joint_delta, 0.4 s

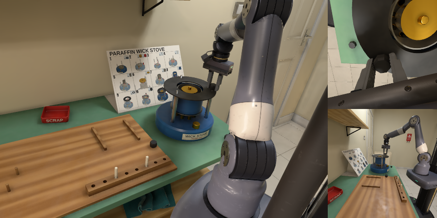R joints 51 31 78 0 71 -143, 360 -362 220, 1 0 -100, 100 4 1, 28. Torso joints 497. Base. Camera -44 524 650, 51 -69 -51, -77 -64 10

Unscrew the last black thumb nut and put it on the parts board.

R498487492500520504492
